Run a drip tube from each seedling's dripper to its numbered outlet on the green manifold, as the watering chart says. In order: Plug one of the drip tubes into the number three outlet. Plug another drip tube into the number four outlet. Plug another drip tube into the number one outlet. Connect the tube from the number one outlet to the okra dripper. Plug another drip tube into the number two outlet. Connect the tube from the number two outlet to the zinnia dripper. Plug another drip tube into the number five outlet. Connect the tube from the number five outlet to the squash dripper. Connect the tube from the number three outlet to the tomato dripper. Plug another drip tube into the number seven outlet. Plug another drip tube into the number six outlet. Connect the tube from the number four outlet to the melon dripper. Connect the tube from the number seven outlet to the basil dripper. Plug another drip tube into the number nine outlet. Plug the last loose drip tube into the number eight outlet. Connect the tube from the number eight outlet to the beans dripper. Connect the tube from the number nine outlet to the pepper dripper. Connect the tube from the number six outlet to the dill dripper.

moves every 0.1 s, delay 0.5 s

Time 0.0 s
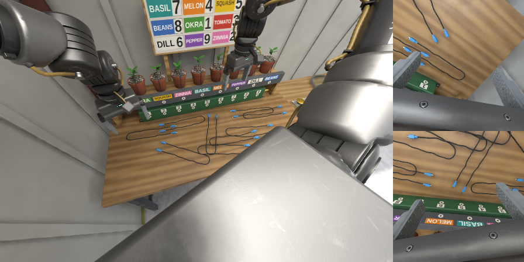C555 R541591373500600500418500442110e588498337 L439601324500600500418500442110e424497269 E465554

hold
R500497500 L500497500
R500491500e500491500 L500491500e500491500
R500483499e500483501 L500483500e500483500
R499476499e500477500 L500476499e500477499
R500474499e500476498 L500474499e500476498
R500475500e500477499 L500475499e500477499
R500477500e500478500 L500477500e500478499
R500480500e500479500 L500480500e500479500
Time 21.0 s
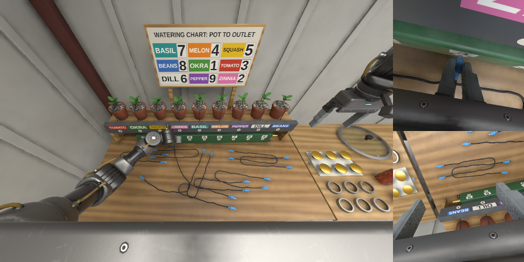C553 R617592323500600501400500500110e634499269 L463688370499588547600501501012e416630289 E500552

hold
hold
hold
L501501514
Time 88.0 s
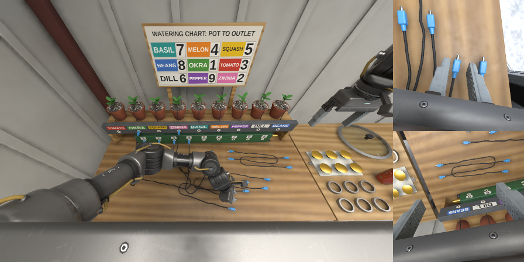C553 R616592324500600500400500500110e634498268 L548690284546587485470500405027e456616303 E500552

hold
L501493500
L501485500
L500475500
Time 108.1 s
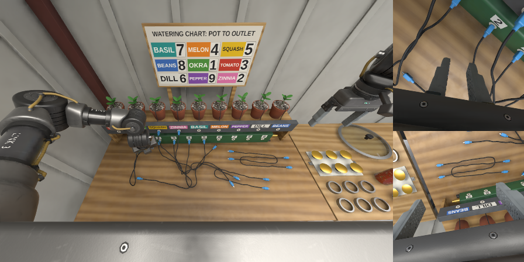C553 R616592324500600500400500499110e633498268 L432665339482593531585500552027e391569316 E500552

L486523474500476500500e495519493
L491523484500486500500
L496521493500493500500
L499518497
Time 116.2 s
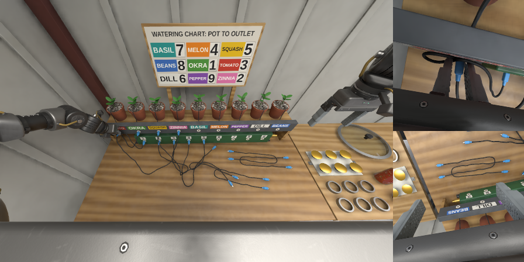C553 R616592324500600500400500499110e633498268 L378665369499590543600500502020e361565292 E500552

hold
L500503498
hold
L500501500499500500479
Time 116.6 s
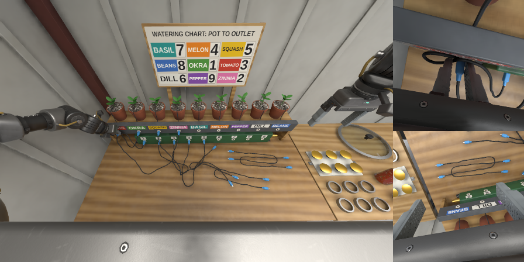C553 R616592324500600500400500499110e633498268 L378665369499590543600500502020e361565291 E500552

hold
hold
hold
hold
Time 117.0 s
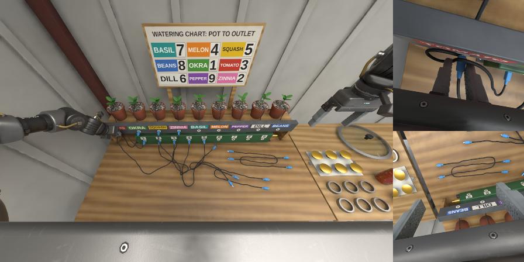C553 R616592324500600500400500499110e634498268 L378666368499590544600500503021e361566291 E500552

hold
hold
hold
hold
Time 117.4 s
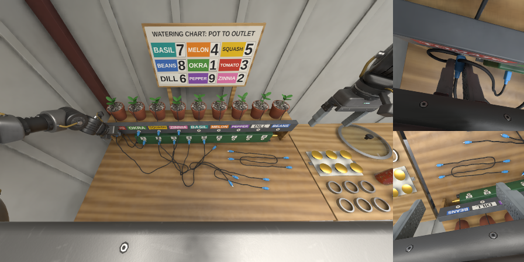C553 R616592324500600500400500499110e633498268 L379666368499590543600500502014e361566291 E500552

L499501502
L499501504
R499500500 L499501507
L499501511
L499501515501500500500
L498501518
R499501504 L499501521
L499501522
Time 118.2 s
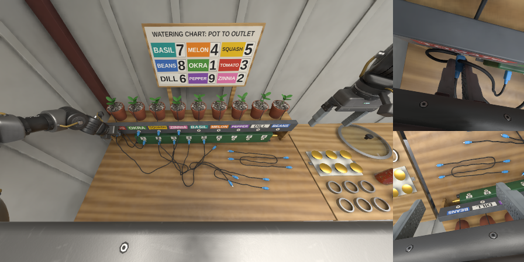C553 R616592324500600500400500499110e633498268 L378666368499591542600500502012e361566292 E500552

hold
L499502523
hold
hold
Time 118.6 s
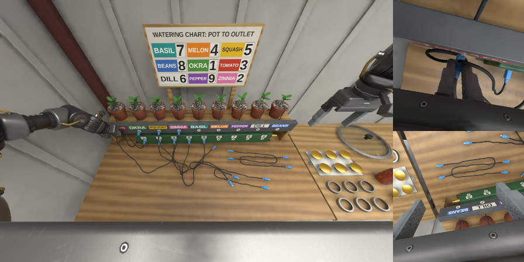C553 R616592324500600500400500499110e633499270 L378666370500591540600500501012e362566296 E500552

L499502523
hold
hold
L499502525
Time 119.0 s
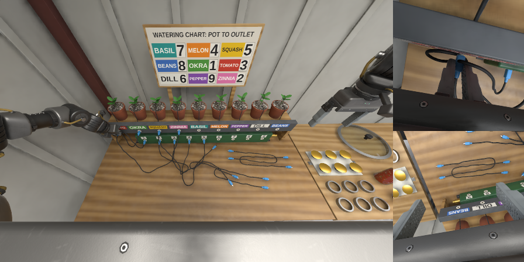C552 R616592324500600501400500499110e633499270 L378666370499592539600500501012e363566297 E500552

R498502508 L499502526
L499502528
L499502529
L499502529
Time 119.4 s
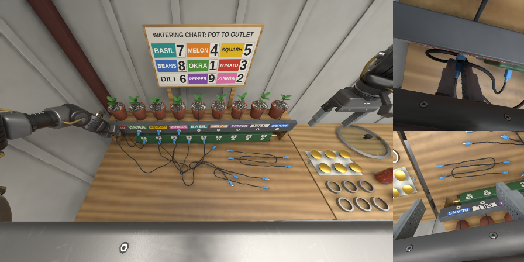C552 R616592324500600501400500499110e633499270 L378666370499592539600500501012e363566297 E500552

hold
hold
L499501522e501498501
L499500515
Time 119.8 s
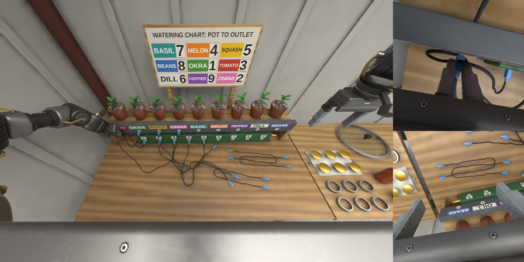C552 R616591324500600501400500499110e633499271 L378666371499592538600500501012e363566298 E500552

L499499508
L500499503505499500510
L501498502504500500508
R499500501 L500498502
hold
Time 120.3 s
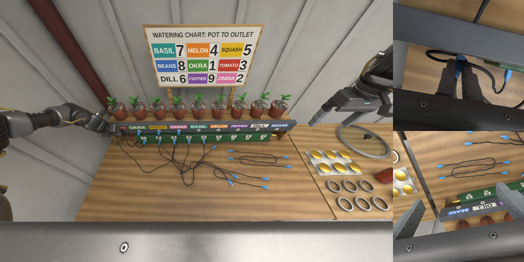C552 R616591324500600501400500499110e633499270 L378666371499592538600500501012e363566298 E500552

L500500500
hold
hold
L501500501
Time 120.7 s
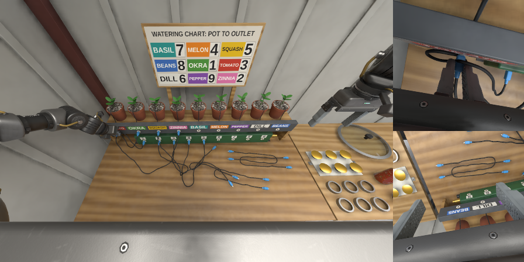C553 R616592324500600500400500499110e634498268 L378666367499591542600501502021e361565292 E500552

hold
R501500499 L501500500
L501500498
L501500497
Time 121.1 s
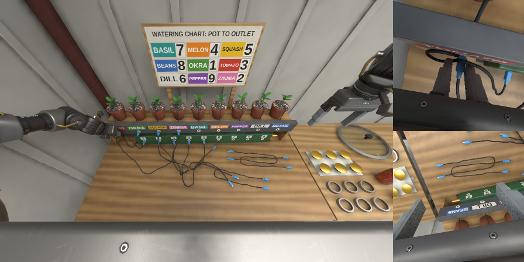C553 R616592324500600500400500499110e633498268 L378666368499590543600500502020e361565291 E500552

L501500497
L501501498
hold
hold
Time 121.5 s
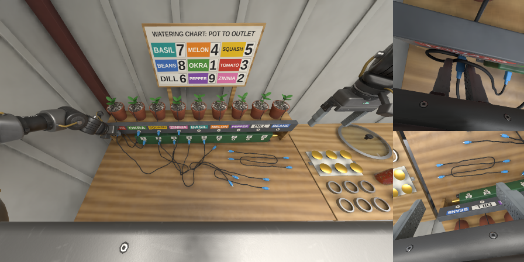C553 R616592324500600500400500499110e634498268 L378666368499590543600500502020e361565292 E500552

L500501499499500500480
hold
L501500500
hold
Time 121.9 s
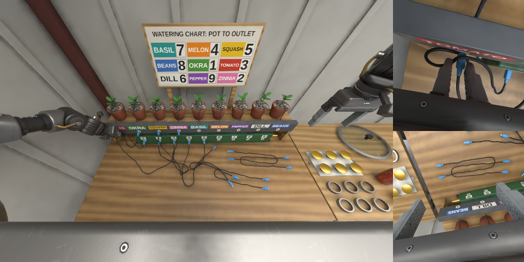C553 R616592324500600500400500499110e634498268 L378665367499590543600500502020e360565291 E500552

hold
hold
hold
hold
L500500502
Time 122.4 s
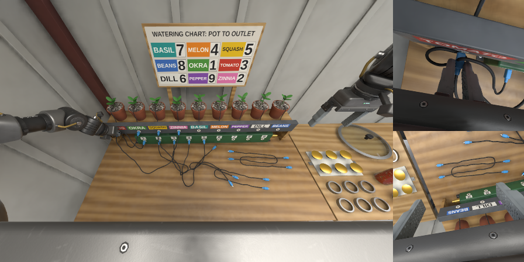C553 R616592324500600500400500499110e633498268 L379666367499590543600500502012e360565291 E500552

L500500504
L500500507
L499500511
L499500515
L499501518
R499501504 L500501521
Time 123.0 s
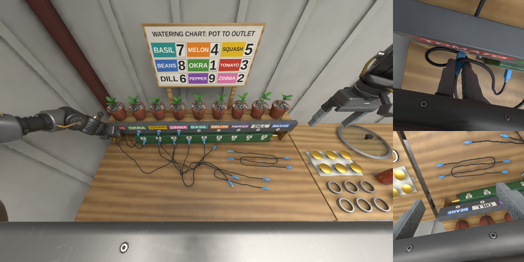C553 R616592324500600500400500499110e634498268 L379666367499591542600500502012e360565291 E500552

R499501505 L499501522
L499501522
R499502507 L500501522
hold
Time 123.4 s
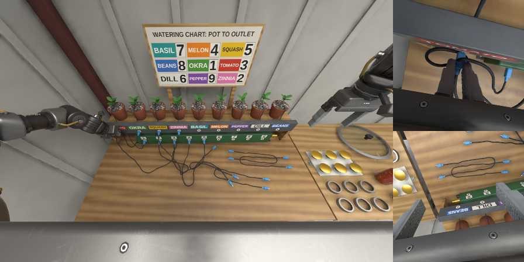C553 R616592324500600500400500499110e633499269 L378666368499591541600500501012e362565294 E500552

L500501523
hold
L500501525
L500501526
